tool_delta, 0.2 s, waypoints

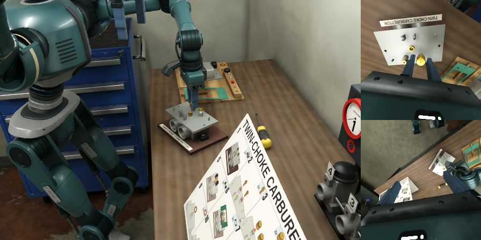R -130 263 842, 0 100 0, 26 0 96, 110. L 12 571 999, 1 100 1, -26 -1 97, 29. Base. Camera 674, -3 54 84, 100 5 0

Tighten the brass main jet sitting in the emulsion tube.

R500500500 L500500500500501397500 B500500500
